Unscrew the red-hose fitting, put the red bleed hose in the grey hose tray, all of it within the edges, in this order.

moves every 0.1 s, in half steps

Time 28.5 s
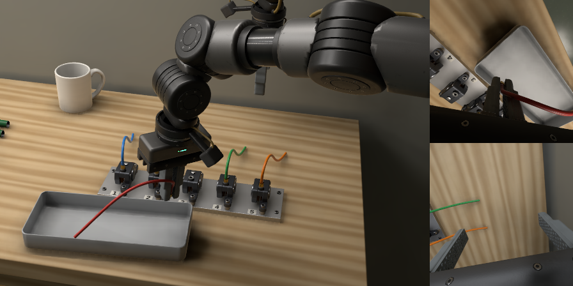C534 R530655540500600500516500599110e567551502 L486670459491599505414495449007e546582426

hold
hold
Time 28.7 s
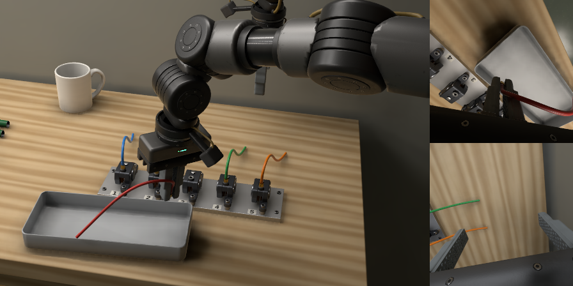C534 R530655540500600500516500599110e567551502 L486670459491599505414495449007e546582426

hold
hold
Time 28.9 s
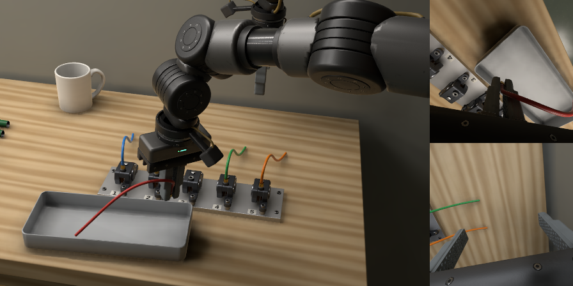C534 R530655540500600500516500599110e567551502 L486670459491599505414495449007e546582426

hold
hold
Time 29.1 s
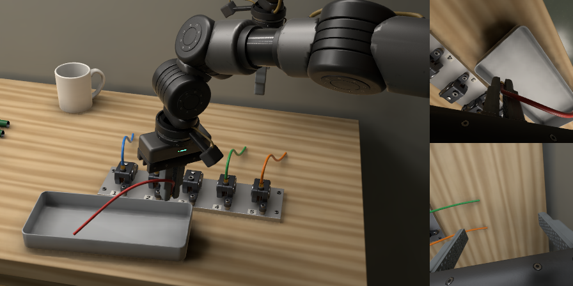C534 R530655540500600500516500599110e567551502 L486670459491599505414495449007e546582426

L500502500498508500500
L500504500498518502500
